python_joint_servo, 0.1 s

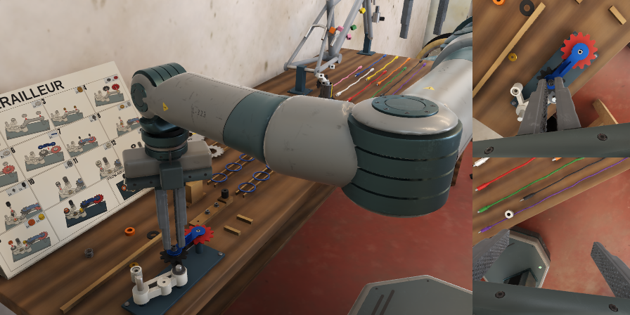R joints 126 94 -96 130 -72 114 -106, 326 -500 1009, 0 0 -100, -56 -83 0, 128. L joints 68 93 -70 104 90 -88 -28, 424 635 857, 0 0 -100, -64 -77 0, 12. Torso joints 606. Base. Camera 3 1075 1323, 49 -74 -46, -83 -56 0
right.servo_j([2.204, 1.647, -1.672, 2.265, -1.249, 1.998, -1.850])
right.gripper.move(0.128)
left.servo_j([1.192, 1.615, -1.221, 1.814, 1.575, -1.537, -0.490])
left.gripper.move(0.012)
torso.move(0.606)
base.move(0.000, 0.000, 0.000)

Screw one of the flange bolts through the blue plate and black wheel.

left.servo_j([1.175, 1.613, -1.204, 1.813, 1.576, -1.540, 0.104])
